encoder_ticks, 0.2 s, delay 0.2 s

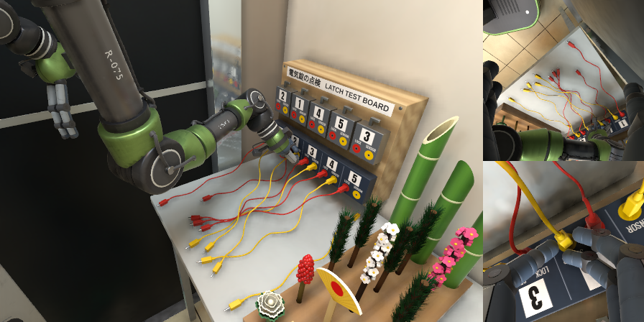R joints 36 4 90 -41 -83 -29, 441 -609 901, 43 -58 -69, 90 27 33, 8, tips 0 -14 143, 12 18 146, -12 5 142. L joints -60 -2 140 -25 -94 -144, 309 -91 1113, 8 -21 -97, 96 -26 14, 126, tips 0 75 145, 12 -74 147, -12 -74 147. Torso joints 727. Base. Camera -282 -404 1370, 83 -4 -56, -5 -100 0
2459,2090,3069,1584,1101,1715,8,0,-14,143,12,18,146,-12,5,142,1367,2026,3638,1767,981,409,126,0,75,145,12,-74,147,-12,-74,147,727,0,0,2048

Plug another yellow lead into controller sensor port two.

2449,2071,3107,1584,1081,1709,26,0,-20,146,12,19,147,-12,29,149,1368,2026,3638,1768,981,409,126,0,75,145,12,-74,147,-12,-74,147,727,0,0,2048
